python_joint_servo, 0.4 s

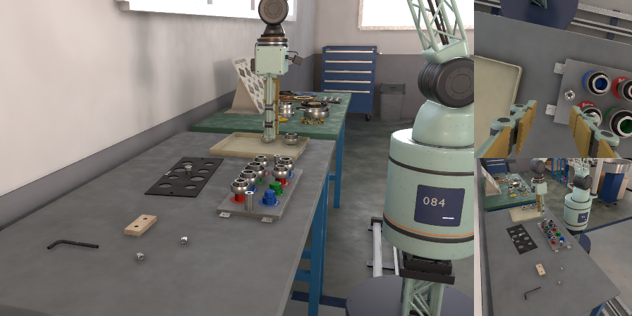R joints 73 19 133 3 27 9, 185 -491 928, 2 0 -100, 100 9 2, 55. Torso joints 37. Base. Camera 1432 -188 1218, -91 -30 -29, -31 95 -1
arm.servo_j([1.280, 0.338, 2.327, 0.051, 0.472, 0.155])
arm.gripper.move(0.055)
torso.move(0.037)
base.move(0.000, 0.000, 0.000)

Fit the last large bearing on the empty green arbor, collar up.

arm.servo_j([1.459, 0.348, 2.353, -0.003, 0.442, 0.025])
